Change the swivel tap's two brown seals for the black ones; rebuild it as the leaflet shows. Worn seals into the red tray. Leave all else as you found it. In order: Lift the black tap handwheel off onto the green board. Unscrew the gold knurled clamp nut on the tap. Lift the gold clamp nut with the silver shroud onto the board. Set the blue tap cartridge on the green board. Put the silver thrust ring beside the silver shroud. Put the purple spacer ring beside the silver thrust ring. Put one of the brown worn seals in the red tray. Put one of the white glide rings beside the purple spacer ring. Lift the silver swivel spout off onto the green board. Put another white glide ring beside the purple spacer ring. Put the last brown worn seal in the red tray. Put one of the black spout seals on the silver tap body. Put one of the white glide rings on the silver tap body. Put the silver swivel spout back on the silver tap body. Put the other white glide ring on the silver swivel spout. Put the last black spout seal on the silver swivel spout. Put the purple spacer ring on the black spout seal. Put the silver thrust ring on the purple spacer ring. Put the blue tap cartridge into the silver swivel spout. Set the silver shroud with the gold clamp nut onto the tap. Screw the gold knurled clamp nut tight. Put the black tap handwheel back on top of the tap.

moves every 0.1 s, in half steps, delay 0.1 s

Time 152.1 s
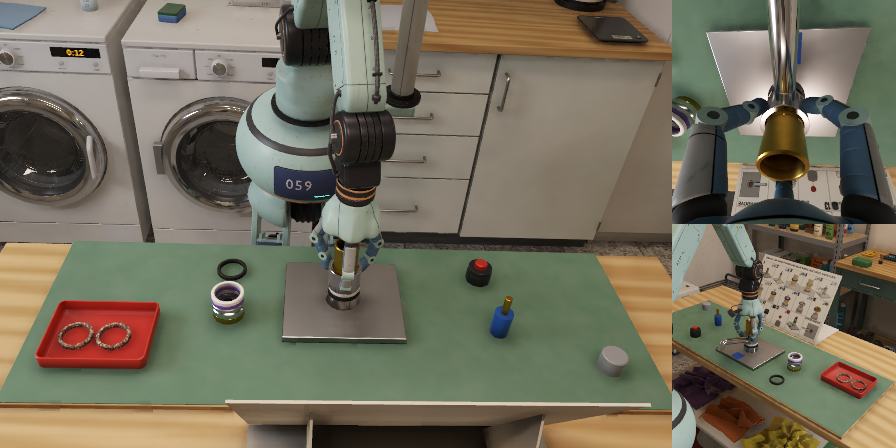C538 R514672432496600499586503448047t500470646i527516646m471517646e506543489

Rt500497500i503501500m498501500
Rt500495500i504502500m497502500
Rt500490500i507504500m493504500
hold
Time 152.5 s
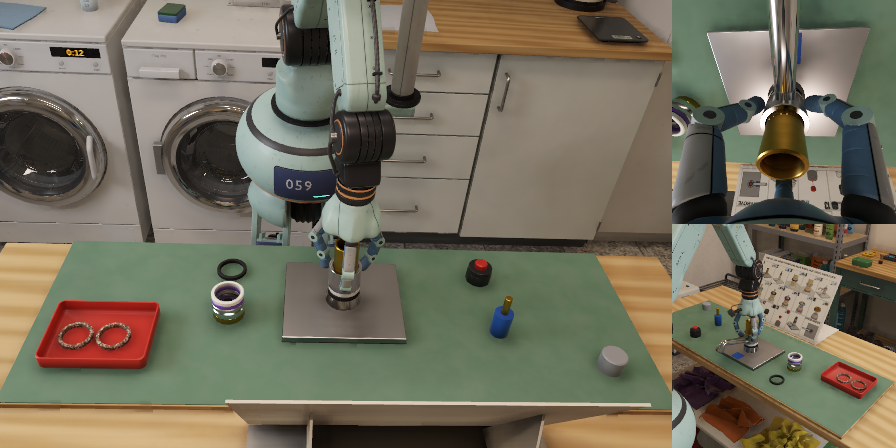C538 R514672432496600500586503448055t500466646i531518647m468519646e506543489

Rt500495500i504502500m497502500
hold
Rm501499500
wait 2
R500486500t500502500i497498500m503498500
R500468500t500506499i492495498m508496498
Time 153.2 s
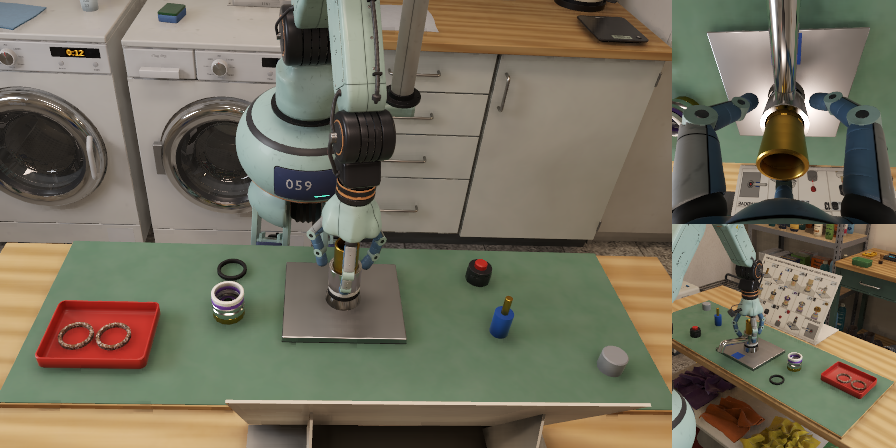C538 R514672432496600500586503448066t500459646i535520647m464521646e506543489

R500450500t500503500i497498500m503498500
R500440500t500499500i502501500m499501500
R500432500i504503501
R498432499
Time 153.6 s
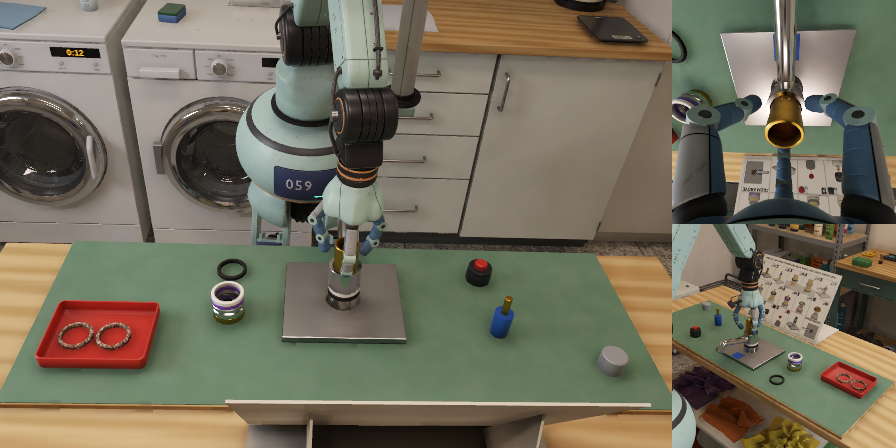C538 R514662432496600500586503448058t500462646i532518646m468518646e504539495

R488444498
R470462496
R442488489
R421510484501498498500
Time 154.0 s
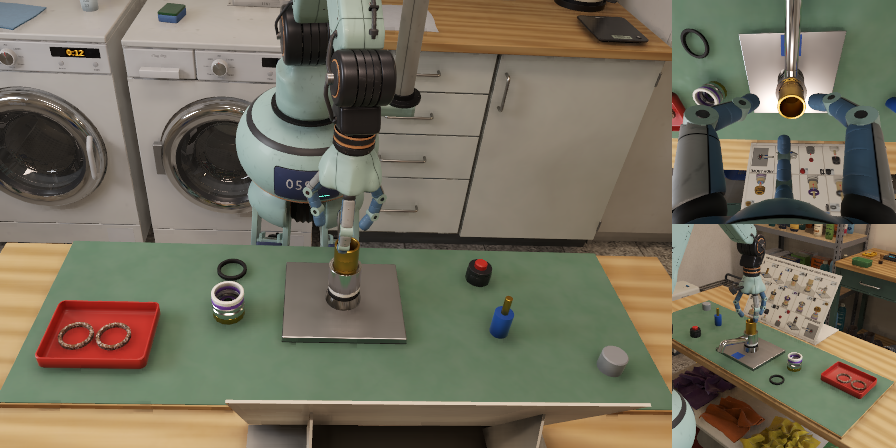C538 R511650432497600500586503449063t500460646i534520647m466520646e502535501

R409526482
R407534482501500498500
R405538483501500498500
R406538483500498500500
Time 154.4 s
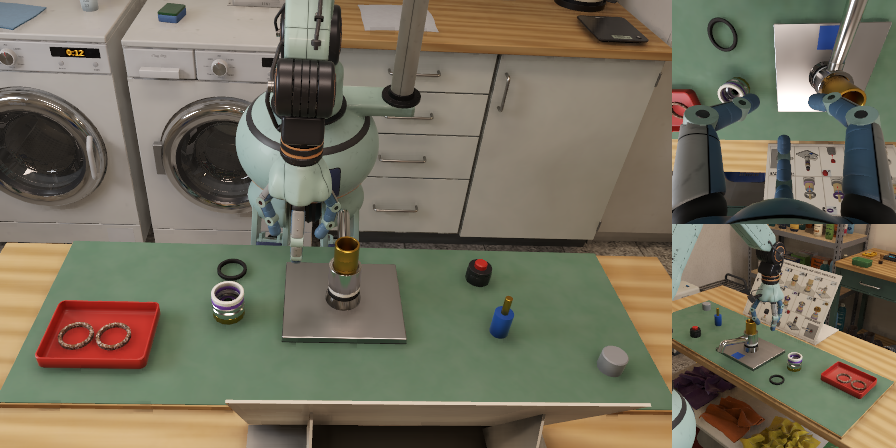C538 R492654428498600500586502449063t500460646i534520647m466520646e496537497

R413542483498498499500
R422546487
R441542489500500500500
R462538494
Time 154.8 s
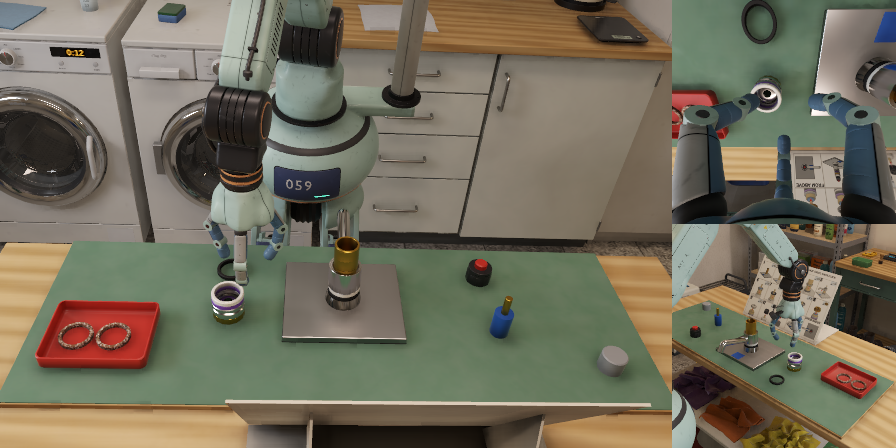C538 R472664425500600500587500450063t500460646i534520647m466520646e488543489

R480528497
R490520499
R496514499500498500500
R500508500
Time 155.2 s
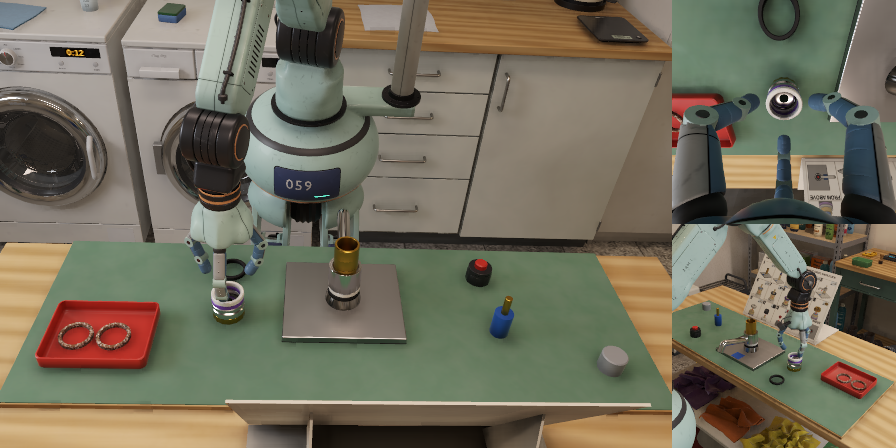C538 R466670424500600500587500450063t500460646i534520647m466520646e484547485

R500504500
hold
hold
hold
R502510501
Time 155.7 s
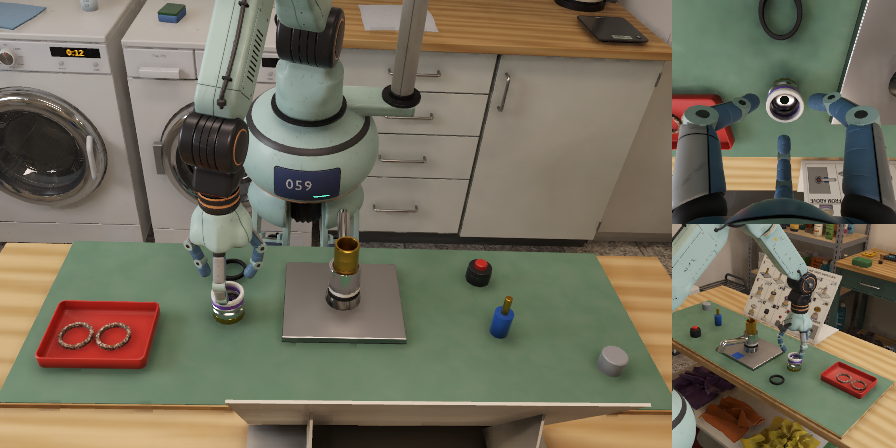C538 R466671424500600500587500451063t500460646i534520647m466520646e484548484

R503518499
R503524499
R503524499
R500520500
